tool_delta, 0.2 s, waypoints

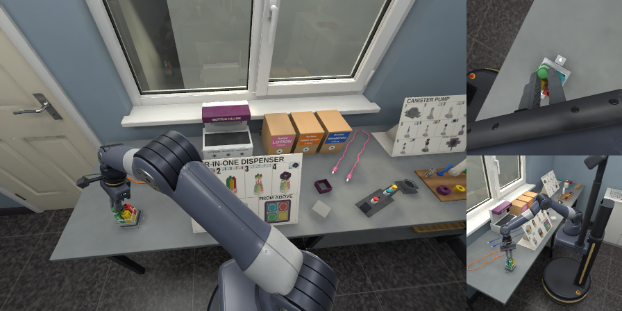R -426 648 318, -27 91 -31, -77 -1 64, 14. Base. Head -6 49. Camera 774, 0 75 66, 100 0 0

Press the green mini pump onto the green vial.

R499500500500495500486 B500500500 E500500
